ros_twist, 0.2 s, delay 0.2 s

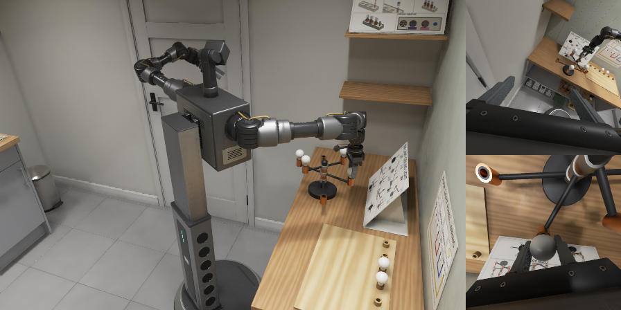R 614 -334 180, 0 0 -100, 54 84 0, 43. L 389 508 519, 59 -59 -56, -64 -76 13, 110. Base. Camera -640 -1332 1186, 44 75 -50, 85 -53 -5

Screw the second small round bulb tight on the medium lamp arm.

right_twist: {linear: {x: 0.000, y: 0.000, z: 0.000}, angular: {x: 0.00, y: 0.00, z: 0.00}}
right_gripper: {position: 0.037}
left_twist: {linear: {x: 0.000, y: 0.000, z: 0.000}, angular: {x: 0.00, y: 0.00, z: 0.00}}
left_gripper: {position: 0.110}
cmd_vel: {linear: {x: 0.000, y: 0.000}, angular: {z: 0.00}}
